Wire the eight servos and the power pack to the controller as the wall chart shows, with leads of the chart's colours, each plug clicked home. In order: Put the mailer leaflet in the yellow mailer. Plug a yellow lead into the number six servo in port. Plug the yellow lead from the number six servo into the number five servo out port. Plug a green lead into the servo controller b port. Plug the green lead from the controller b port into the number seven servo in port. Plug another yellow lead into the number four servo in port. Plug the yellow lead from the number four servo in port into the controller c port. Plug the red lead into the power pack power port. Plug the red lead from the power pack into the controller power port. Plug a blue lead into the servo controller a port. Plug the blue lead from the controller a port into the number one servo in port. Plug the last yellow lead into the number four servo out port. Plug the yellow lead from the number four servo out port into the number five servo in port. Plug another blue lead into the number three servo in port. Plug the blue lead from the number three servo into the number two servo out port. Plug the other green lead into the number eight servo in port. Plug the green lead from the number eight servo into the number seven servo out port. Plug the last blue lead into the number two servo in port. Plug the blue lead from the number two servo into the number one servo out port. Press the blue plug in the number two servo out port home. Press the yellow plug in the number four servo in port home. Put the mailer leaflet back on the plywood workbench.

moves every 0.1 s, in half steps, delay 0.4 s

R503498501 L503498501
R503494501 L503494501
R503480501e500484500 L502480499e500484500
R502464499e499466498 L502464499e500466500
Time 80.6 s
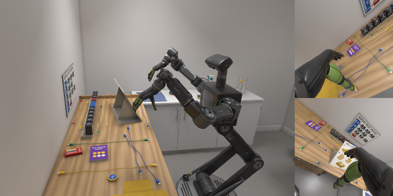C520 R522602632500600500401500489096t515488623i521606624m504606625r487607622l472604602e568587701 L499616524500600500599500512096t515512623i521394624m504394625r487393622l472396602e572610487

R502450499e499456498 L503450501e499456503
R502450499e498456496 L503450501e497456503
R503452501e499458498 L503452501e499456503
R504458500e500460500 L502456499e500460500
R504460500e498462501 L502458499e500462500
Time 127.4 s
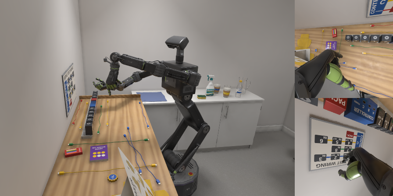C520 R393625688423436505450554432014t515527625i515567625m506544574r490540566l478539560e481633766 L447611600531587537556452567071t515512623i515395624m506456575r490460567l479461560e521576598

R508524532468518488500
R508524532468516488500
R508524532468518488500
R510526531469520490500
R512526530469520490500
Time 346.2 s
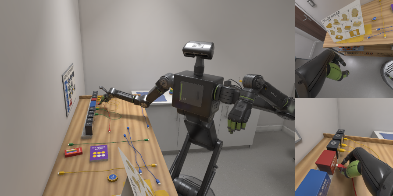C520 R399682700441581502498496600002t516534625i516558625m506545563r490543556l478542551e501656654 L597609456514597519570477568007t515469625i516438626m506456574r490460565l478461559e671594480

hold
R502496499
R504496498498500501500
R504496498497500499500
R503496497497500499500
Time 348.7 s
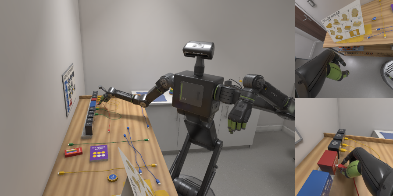C520 R398681699442581500498498600002t515535625i516558626m506545563r490543556l478542551e499655654 L597609456514597519570477568007t515469625i516438626m506456574r490460565l478461559e671594480

R487504495t507522491i505474488
R487506495
Rt508522491
hold
hold
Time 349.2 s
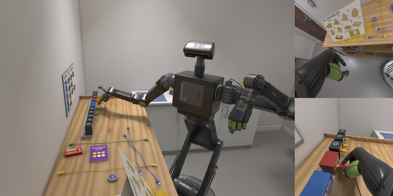C520 R397681699442581501498498600000t513537624i516559626m506545563r490543556l478542551e498654654 L598609456514597519570477568007t515469625i516438626m506456574r490460565l478461559e671594480

hold
hold
R489506494
R494504496
R501504497
R506502499t509522491e515504508
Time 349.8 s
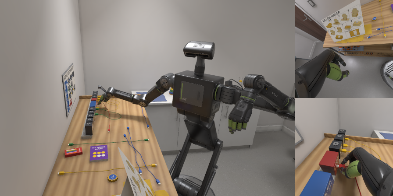C520 R397681699442581501498498600000t513537624i516559626m506545563r490543556l478542551e498654654 L598609456514597519570477568007t515469625i516438626m506456574r490460565l478461559e671594480

R513496500
R519490502
R521488502t502520492i504478490
R518486501t498512496i502486495m500500499
R512488501t497510497i502489496
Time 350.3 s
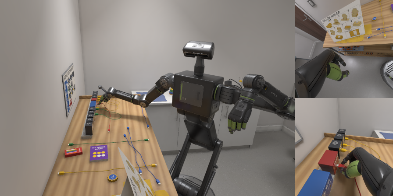C520 R398681699442581500498498600001t517536624i516559625m506545563r490543556l478542551e500655655 L597609456514597519569477568007t515469625i516438626m506456574r490460565l478461559e671594480

R507490501t497510497
hold
hold
hold
hold
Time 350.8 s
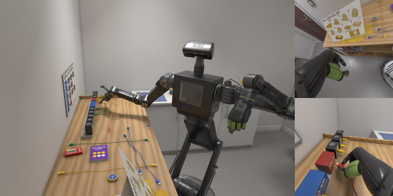C520 R402679699442581500498498600002t521535624i516558625m507545562r490543556l478542551e503656656 L597609456514597519570477568007t515469625i516438626m506456574r490460565l478461559e671594480

hold
hold
Rt498511496m500500501
hold
hold
hold
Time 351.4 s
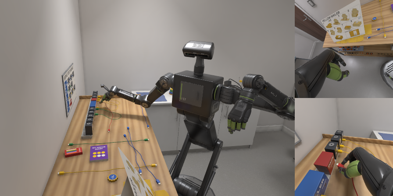C520 R402678700442581500498498600002t519534625i516558625m507545562r490543556l478542551e504656656 L597609456514597519570477568007t515469625i516438626m506456574r490460565l478461559e671594480

hold
R502500499501496502500
R502504499503492503500
R503508501504488505500
R501512502505484506500
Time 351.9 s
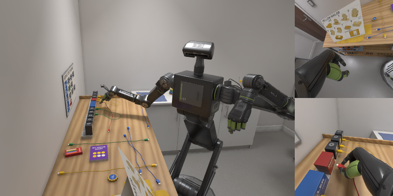C520 R402678700442581500498498600002t517534624i516558625m507545563r490543556l478542551e504656656 L597609456514597519570477568007t515469625i516438626m506456574r490460565l478461559e671594480

R496510502505484506500
R493508499504486505500
R490504498
R488500499
R490496498
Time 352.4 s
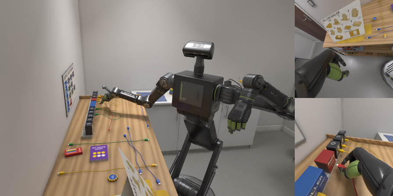C520 R402681700439579497488494599002t517534624i516558625m507545563r490543556l478542551e507657657 L597609456514597519570477568007t515469625i516438626m506456574r490460565l478461559e671594480

R495498498
hold
hold
hold
hold
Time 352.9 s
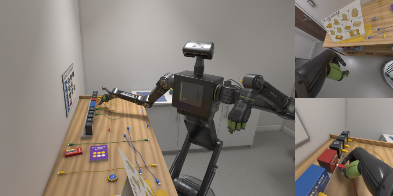C520 R399682700438578495483493598002t517534624i516558625m507545563r490543556l478542551e507657657 L597609456514597519570477568007t515469625i516438626m506456574r490460565l478461559e671594480

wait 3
R502498499498504501500
R504496498495508503500
R504496498492510502500
R502496499492510502500
R497496499496508502500
hold
hold
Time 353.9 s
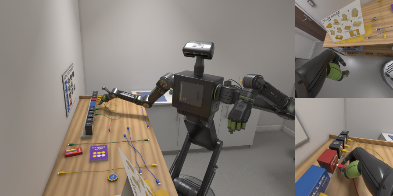C520 R400681699437578496486494599002t517534624i516558625m507545563r490543556l478542551e506657656 L597609456514597519570477568007t515469625i516438626m506456574r490460565l478461559e671594480

hold
R500498500
hold
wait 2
Rt499511497i502488496
hold
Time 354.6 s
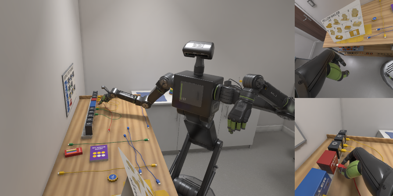C520 R399681699436577497492497600002t517534624i516558625m507545563r490543556l478542551e504657655 L597609456514597519570477568007t515469625i516438626m506456574r490460565l478461559e671594480

hold
R499500498
R497500497
R495498498
R493498499
R492498497
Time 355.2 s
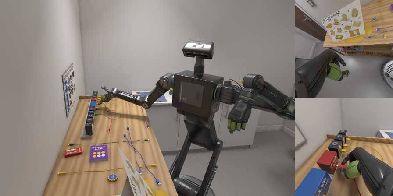C520 R399681699436577497492497600003t516534624i516558625m507545563r490543556l478542551e504657655 L597609456514597519570477568007t515469625i516438626m506456574r490460565l478461559e671594480

R491500495
R489500494t502514496i503486495
R487500495t503517495i503483494
R484500494t503519493i503481492
R484502494t504521492i503478490
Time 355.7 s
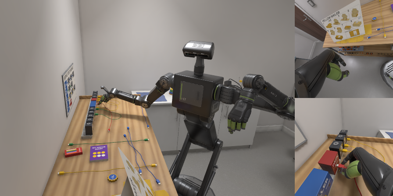C520 R398681699436577497492497600002t515534624i516558625m507545563r490543556l478542551e503657655 L597609456514597519570477568007t515469625i516438626m506456574r490460565l478461559e671594480

R484502494t506522491i505475489
Rt506523491i504474488
Ri500473487
Rt508522491i504474488
hold
